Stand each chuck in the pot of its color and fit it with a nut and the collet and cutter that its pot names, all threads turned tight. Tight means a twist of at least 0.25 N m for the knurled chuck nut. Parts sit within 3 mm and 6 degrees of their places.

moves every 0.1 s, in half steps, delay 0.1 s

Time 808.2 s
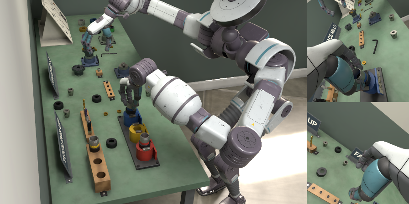C534 R438699651500600500407500464062t522517653i530599655m506600654e490681768 L482723575499600500559501419026t521467653i534421654m509422654e582706490

hold
hold
L500496500
L500492500
hold
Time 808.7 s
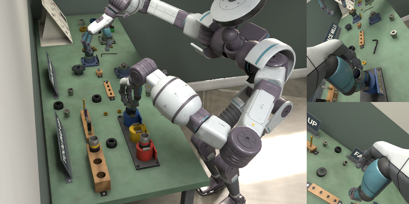C534 R438699651500600500407500464062t522517653i530599655m506600654e490681768 L482723575499600500559501419026t521467653i534421654m509422654e582706490

L500492500
L500494500
hold
hold
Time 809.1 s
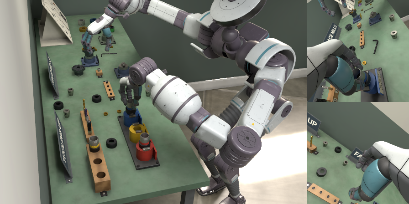C534 R438699651500600500407500464062t522517653i530599655m506600654e490681768 L482722575499600500559501419026t521467653i534421654m509422654e581706490

hold
L502500501
L503504499498498499500
L501508498
L500508500497498501500
L500510500
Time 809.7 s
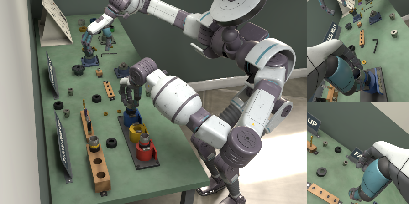C534 R438699651500600500407500464062t522517653i530599655m506600654e490681768 L482724574499600500560500420026t521467653i534421654m509422654e582707490

L502506501
Lt503475492m499510496
hold
hold
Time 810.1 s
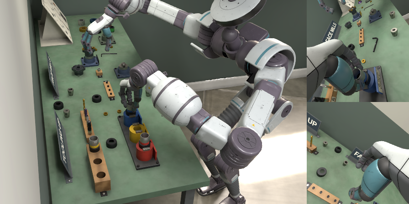C534 R438699651500600500407500464062t522517653i530599655m506600654e490681768 L482725574498600499560500420026t521467653i534421654m509422654e582707490

L500500500t503481495i498510497m500508497
Lt501494499i499504499m500503499
L500498500t500501500i500499500m500499500
L500494500
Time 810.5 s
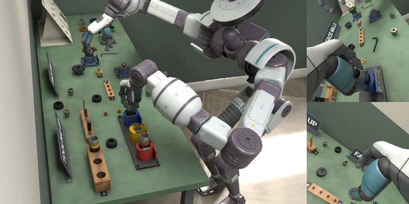C534 R438699651500600500407500464062t522517653i530599655m506600654e490681768 L482725574498600499560500420028t521469653i534420655m509421654e582707490

L500476500i500499500m500499500
L497456497500496500500t500500499i500499500m500499500
L483438471500474500500t500502500i500497500m500497500
L464436439501450498500t500506500i500492500m500491500e510450489
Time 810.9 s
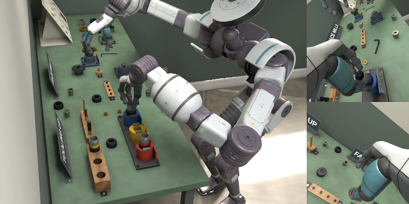C534 R438699651500600500407500464062t522517653i530599655m506600654e490681768 L481719574498600499563500422030t521469653i534419655m509420655e581705490

L449456410500434500500t500509501i500490500m500489500e520454486
L440486394500426500500i499491500m500490500e522468486
L435504386500424500500t500503500e516480491
L433508383499424502500e506484496
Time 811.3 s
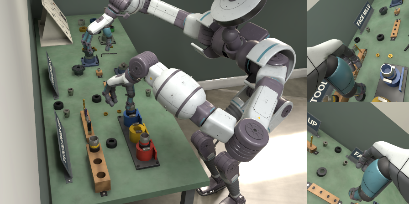C534 R438699651500600500407500464062t522517653i530599655m506600654e490680768 L471712554500600500592499461049t521477653i534408655m509408655e584696488

L433510385497424501500e496486501
L434514387497424501500e483486507
L437516395497428501500
L446522407497436501500
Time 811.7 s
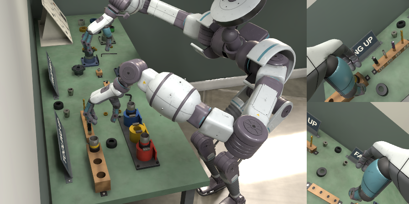C534 R438699651500600500407500464062t522517653i530599655m506600654e490681768 L457714530501600501599499514050t521477653i533407655m509407655e583693488

L462524433497458503500
L478524460497480503500
L491518484497494501500
hold
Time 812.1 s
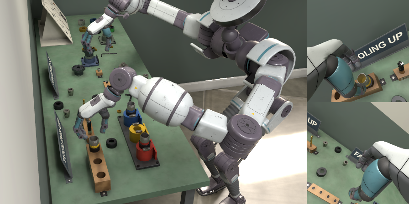C534 R438699651500600500407500464062t522517653i530599655m506600654e490681768 L450718518500600501592499539050t521477653i533407655m509407655e579694490

hold
hold
hold
L503512499t500497500i500502500m500502500
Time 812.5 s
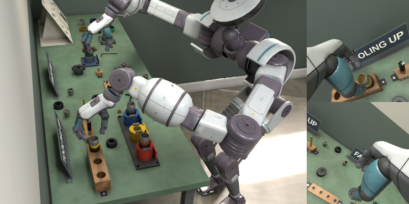C534 R438699651500600500407500464062t522517653i530599655m506600654e490681768 L450718518500600500592500539050t521477653i533407655m509407655e579694490

L503524499t500494500i500505500m500505500
L503536499m500505500e507514498
L500538500t500496500i500505500m500505500e507512498
L500532500t500497500i500505500m500505500
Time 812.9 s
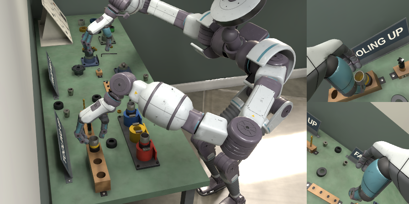C534 R438699651500600500407500464062t522517653i530599655m506600654e490681768 L450724518500600500592500539040t521472653i533412655m509412655e580696490

L500524500t500497500i500505500m500505500
Lt500497500i500505500m500505500
Lt500496500i500505500m500505500
L500500500t500496500i500505500m500505500
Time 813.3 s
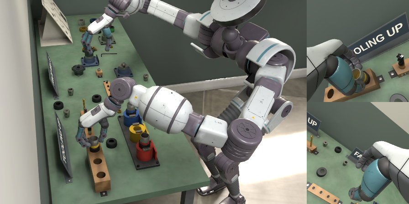C534 R438699651500600500407500464062t522517653i530599655m506600654e490680768 L450728518500600500592500539031t521469653i533418655m509418655e581698489

Lt500501500i500505500m500505500
Lt500496499i500502499m500502499
Lt501486497i499506498m500506497
Lt502475493i499509496m500509495
Lt503473492i498511496m499511495
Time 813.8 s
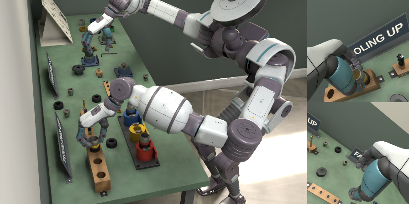C534 R438699651500600500407500464062t522517653i530599655m506600654e490680768 L450728518500600500592500539028t521468653i534421654m509421654e581698489

Li498512497m499512496
L500498500t502475493i498512497
hold
hold
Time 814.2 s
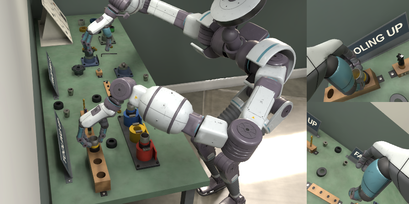C534 R438699651500600500407500464062t522517653i530599655m506600654e490680768 L450728518500600500592500539025t522466653i533421654m508421654e581698489

L500486500
L500468500
L500442500
L503418503500504500500e491458501
L516410514500524500500e506458494
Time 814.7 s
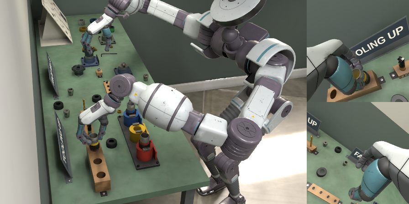C534 R438699651500600500407500464062t522517653i530599655m506600654e490681768 L450721518500600500592500539025t522466653i534421655m508421655e580693490

L537416528500548500500e524472487
L561440543500570500500e543492479
L577460557502584501500e548504479
L587480565503592499500
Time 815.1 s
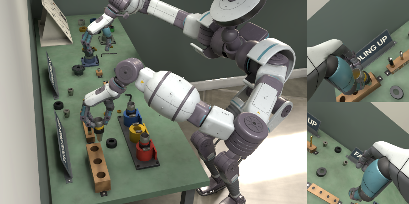C534 R438699651500600500407500464062t522517653i530599655m506600654e490681768 L457707523500600499600500509025t522466653i534421655m508421655e585690487

L589488567503594499500
L589496567503592497500
L587502565503592497500
L582514563503590497500e497526503
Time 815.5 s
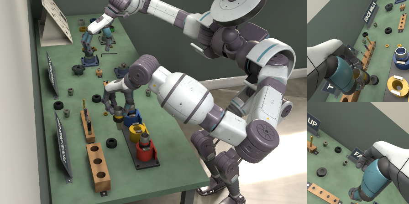C534 R438699651500600500407500464062t522517653i530599655m506600654e490681768 L478704538499600499580500440025t522466653i534421655m508421655e593697484

L574526556501582496500e492528506
L549540536501556496500e494532506
L521544518501528496500e496528505
L505534504501510496500e501520503
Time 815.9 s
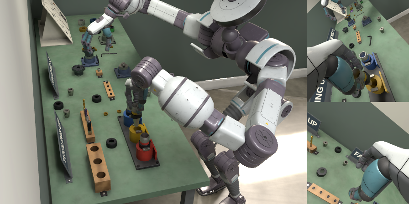C534 R438699651500600500407500464062t522517653i530599655m506600654e490681768 L490709548499600499543500410025t522466653i534421655m508421655e592701485

L502518501e499510502
L500506500e500502500
hold
Lt501476493i498513496m500513494
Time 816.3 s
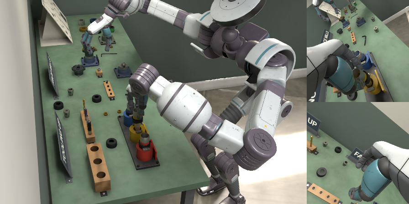C534 R438699651500600500407500464062t522517653i530599655m506600654e490681768 L490715548500600499539499408025t522466653i534421655m508421655e592704485

hold
hold
L502500501502502501500
L504504501502504501500
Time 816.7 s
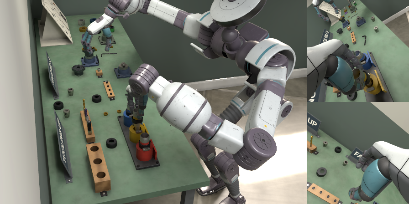C534 R438699651500600500407500464062t522517653i530599655m506600654e490681768 L490715548500600500539500408025t522466653i534421655m509421654e592704485

L504508501502504501500
L502508501501504503500
L500508500501504503500
L501506498501504503500
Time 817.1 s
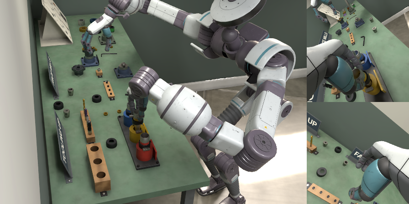C534 R438699651500600500407500464062t522517653i530599655m506600654e490681768 L491717548499600501537501407025t522466653i534421655m509421654e593706485

L500506500502504501500
L500506500500504500500
L502508501500504500500
L502508501
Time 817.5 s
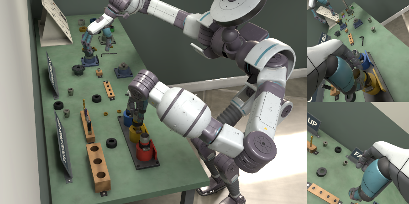C534 R438699651500600500407500464062t522517653i530599655m506600654e490681768 L491719548499600502534502406025t522466653i534421655m509421654e593707485

L502508501
L500506500
L500506500
L500508500
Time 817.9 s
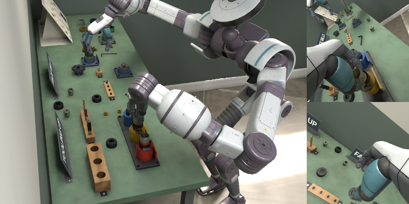C534 R438699651500600500407500464062t522517653i530599655m506600654e490681768 L491722548498600502533502406025t522466653i534421655m509421654e594709486

L502508501
L502508501
L500506500
L499506502
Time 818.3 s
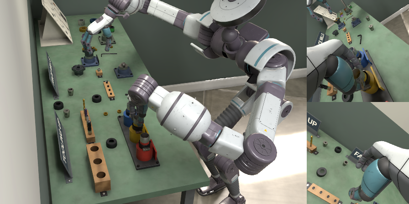C534 R438699651500600500407500464062t522517653i530599655m506600654e490681768 L491724548499600502533502406025t522466653i534421655m509421654e594710486

L499502502
hold
hold
R490496518500502500500 L502498501t500481495i499509497m500509496
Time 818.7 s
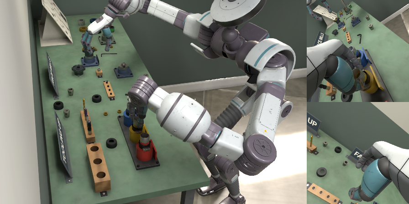C534 R438699651500600500407500464062t522517653i530599655m506600654e490681768 L491725548499600502533502406025t522466653i534421655m509421654e594711486

R475494540500504500500 Lt500494499i500503499m500503499
R456494571500508500500 L500496500t500501500i500499500m500499500
R441496596500512500500 L500492500
R432498608500514500500 L500476500t500501500i499499500e499482497
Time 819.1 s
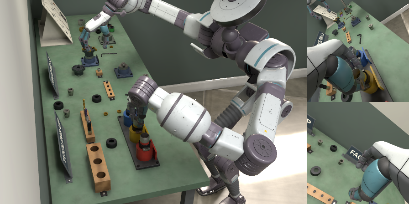C534 R431698662500600500405500468062t522517653i530599655m506600654e496682774 L491725548498600502533502406028t522468653i534420655m509419655e594710486

R431500609500514500500 L497456503500496500500m500499500
R435502604499514502500 L471438515500482500500t500502500i500497500m500497500
R441504594499512502500 L439436529498464499500t500506500i500493500m500492500
R456504569502508501500 L409454542498448499500t500507500i500491500m500491500
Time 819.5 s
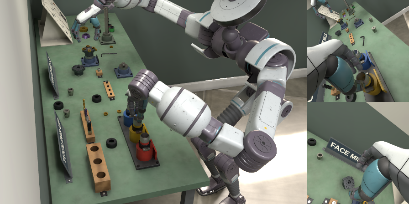C534 R418698684500600499403500477062t522517653i530599655m506600654e504683781 L487715550498600502541502409032t522469653i534418655m509417655e588703487

R473506541502504501500 L391478550497438501500t500504500e436464524
R488504517 L384498552499434502500m500497500e430466530
L383502554499434502500
L383504556499434502500
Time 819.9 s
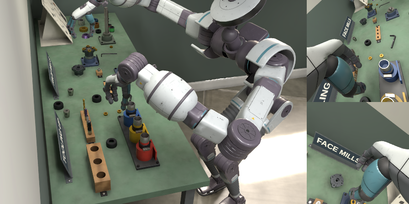C534 R412699692500600500402500480062t522517653i530599655m506600654e506684783 L467710559500600500572501431045t521474653i533410655m509409655e577698491

L381504555499434504500
L381504555497434503500
L381506555497432503500e404462579
L383510556497432503500e402464590
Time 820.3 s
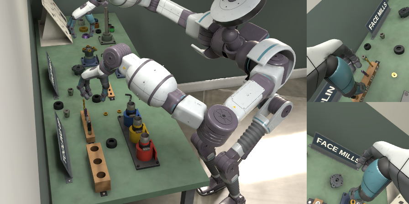C534 R413699692500600500402500480062t522517653i530599655m506600654e506684782 L443711570501600500596499472045t521474653i533410655m509409655e558692503

L386520553499434504500e406474598
L394548547499434504500e413492603
L407572541497434503500e426508601
L436594530497440503500e440526587
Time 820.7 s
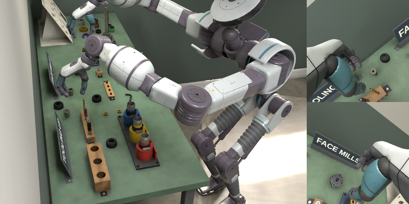C534 R413699692500600500402500480062t522517653i530599655m506600654e506684782 L419715581501600501598499520045t521474653i533410655m509409655e539686523

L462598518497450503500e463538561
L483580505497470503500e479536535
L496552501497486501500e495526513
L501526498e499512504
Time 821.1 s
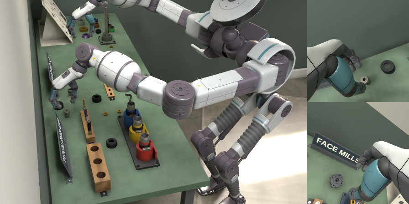C534 R412699692500600500402500480062t522517653i530599655m506600654e506684782 L409735585501600500585499553045t521474653i533410655m509409655e529693538

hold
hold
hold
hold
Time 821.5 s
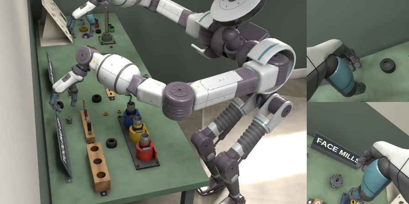C534 R413699692500600500402500480062t522517653i530599655m506600654e506684783 L409737585500600500584500554045t521474653i533410655m509409655e529693538

L500490500500512500500
L500478500500528500500
R500500500 L501464496502550501500
L505460493503570499500e529494453
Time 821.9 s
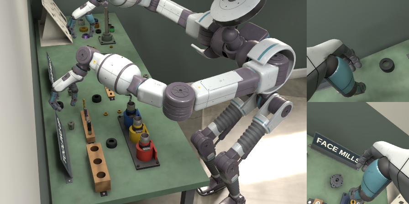C534 R412699692500600500402500480062t522517653i530599655m506600654e506684783 L409734585500600499591500542045t521474653i533410655m509409655e531693534

L509468482503580499500e533500450
L511486474502582501500e531514456
L511508468502580501500e525522464
L511524468503578499500e519512475
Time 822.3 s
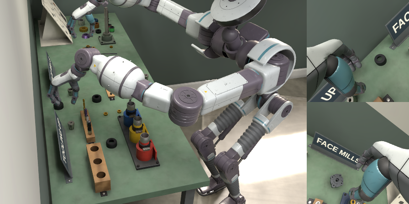C534 R413699692500600500402500480062t522517653i530599655m506600654e506684783 L411729581500600499599500486045t521474653i533410655m509409655e537694525

L511530470503574499500e508516490
L509528474503570499500e497526508
L509528480503554499500e491526514
L507522487503536499500
